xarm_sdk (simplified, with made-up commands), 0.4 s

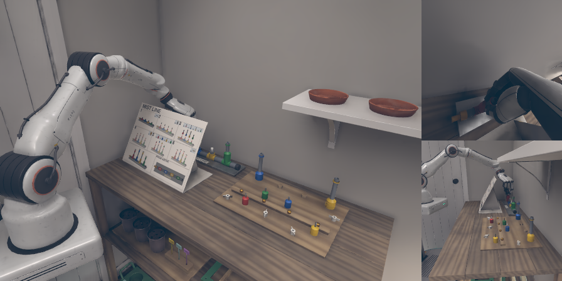R 721 378 113, 1 2 -100, 89 -45 0, 4, tips 20 52 176, 34 78 178, 9 77 177, -14 61 80, -31 60 72. Base. Camera 110 -727 639, 52 74 -41, 82 -57 2
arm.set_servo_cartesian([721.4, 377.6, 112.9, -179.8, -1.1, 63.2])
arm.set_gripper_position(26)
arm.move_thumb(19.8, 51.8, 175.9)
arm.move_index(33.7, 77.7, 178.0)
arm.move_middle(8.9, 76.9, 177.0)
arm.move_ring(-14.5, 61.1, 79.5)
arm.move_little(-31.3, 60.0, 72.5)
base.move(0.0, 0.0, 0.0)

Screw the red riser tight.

arm.set_servo_cartesian([723.3, 377.5, 111.4, -180.0, -0.2, 39.7])
arm.set_gripper_position(0)
arm.move_thumb(23.2, 64.8, 171.9)
arm.move_index(32.5, 70.4, 175.4)
arm.move_middle(8.4, 73.5, 175.2)
arm.move_ring(-14.4, 60.8, 79.6)
arm.move_little(-30.5, 59.5, 73.0)
base.move(0.0, -0.1, 0.0)
